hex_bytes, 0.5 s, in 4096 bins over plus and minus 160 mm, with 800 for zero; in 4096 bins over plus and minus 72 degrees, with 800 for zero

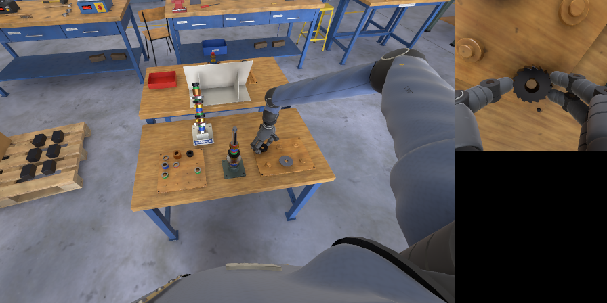R 207 905 722, -1 100 1, -83 0 -56, 54, tips 0 -39 169, 15 38 171, -15 38 170. Base. Head -11 52. Camera 931, 0 80 61, 100 0 0

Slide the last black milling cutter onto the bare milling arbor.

7F981B62A7FD80382BBD7800800800800800800800800800800800800800800
